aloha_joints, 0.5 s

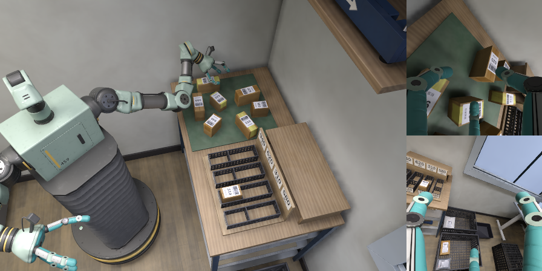R joints 73 56 -27 132 -128 88 -81, 484 -180 483, 73 58 -35, 61 -79 -5, 142, tips 0 -82 147, 71 41 147, -71 41 147. L joints 33 50 107 82 132 135 -126, 142 842 156, 61 46 -65, 53 38 76, 80, tips 0 48 147, 42 -24 147, -41 -24 147. Torso joints 384. Base. Camera 871 -91 1317, -38 41 -83, 74 67 -1
[0.580, 0.874, 1.872, 1.435, 2.297, 2.356, -2.201, 0.56, 0.000, 0.048, 0.147, 0.042, -0.024, 0.147, -0.041, -0.024, 0.147, 1.276, 0.977, -0.468, 2.299, -2.230, 1.534, -1.408, 1.00, 0.000, -0.082, 0.147, 0.071, 0.041, 0.147, -0.071, 0.041, 0.147, 0.384, 0.000, 0.000, 0.000]

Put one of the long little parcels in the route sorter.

[0.640, 0.797, 2.008, 1.679, 2.288, 2.229, -2.110, 0.57, 0.000, 0.048, 0.147, 0.042, -0.024, 0.147, -0.042, -0.024, 0.147, 1.276, 0.977, -0.468, 2.299, -2.230, 1.534, -1.408, 1.00, 0.000, -0.082, 0.147, 0.071, 0.041, 0.147, -0.071, 0.041, 0.147, 0.384, 0.000, 0.000, 0.000]
